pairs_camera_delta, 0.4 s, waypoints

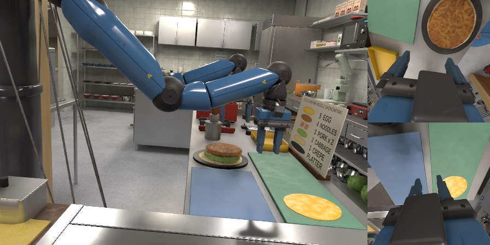R 255 80 881, -6 97 22, 100 5 6, 40. L 209 -13 1184, -1 98 20, -100 0 -6, 94. Base. Camera 373, 7 -98 -21

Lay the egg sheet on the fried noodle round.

R: position x=+25 y=+50 z=-77 rotation rx=-1.1 ry=-0.1 rz=+0.5 | L: position x=-2 y=+4 z=+0 rotation rx=+0.2 ry=-0.1 rz=+0.5 | base forward=+0 left=+0 turn_left=+0.0
